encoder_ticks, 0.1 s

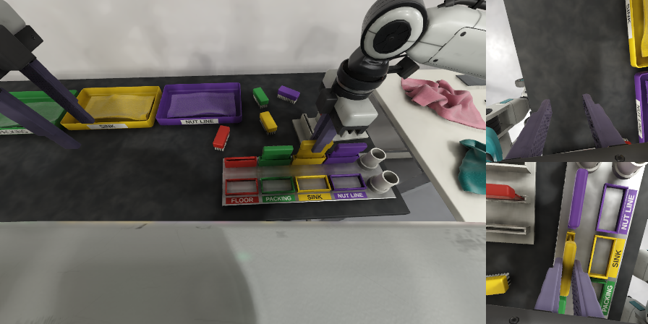R joints 92 49 -87 117 93 -94 -25, 398 -191 104, -1 0 -100, -100 -5 1, 15. L joints 106 70 -78 121 109 -110 -35, 347 311 221, 0 0 -100, 100 1 0, 50. Torso joints 362. Base. Head 0 60. Camera 137 0 464, 50 0 -87, 0 -100 0
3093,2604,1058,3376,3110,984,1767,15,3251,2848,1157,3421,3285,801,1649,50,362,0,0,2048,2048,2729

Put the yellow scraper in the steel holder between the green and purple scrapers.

3081,2604,1051,3378,3095,995,1767,0,3251,2849,1157,3421,3285,801,1649,50,362,0,0,2048,2048,2729
